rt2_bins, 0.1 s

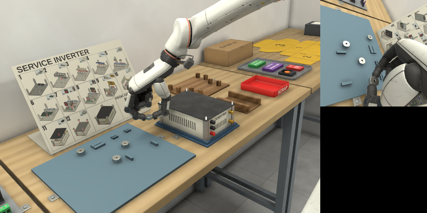R 667 126 66, 1 0 -100, 72 69 1, 7, tips 25 45 155, 25 84 156, 9 62 93, -14 58 83, -30 58 76. Base. Camera 58 753 512, 60 -68 -42, -77 -64 -7

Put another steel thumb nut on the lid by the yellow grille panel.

0 130 108 134 129 128 134 255 128 128 128 128 128 128 128 128 127 128 128 127 128 128 127 128 128 128
